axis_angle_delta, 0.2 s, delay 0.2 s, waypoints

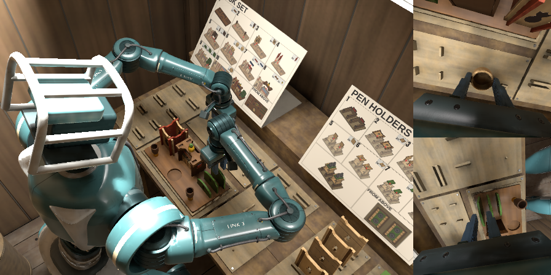R 390 -84 115, 0 1 -100, -99 11 0, 20. L 536 66 65, 0 0 -100, 10 99 0, 47. Base. Camera -95 -573 1191, 40 45 -80, 74 -67 -1

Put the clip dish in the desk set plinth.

right position: -4.5 -8.0 4.0; rotation: -0.38 0.68 0.63 0.5
left position: -6.3 -1.0 7.0; rotation: 0.23 -0.35 -0.91 0.3; gripper: 3.7
base: -0.1 0.0 0.0
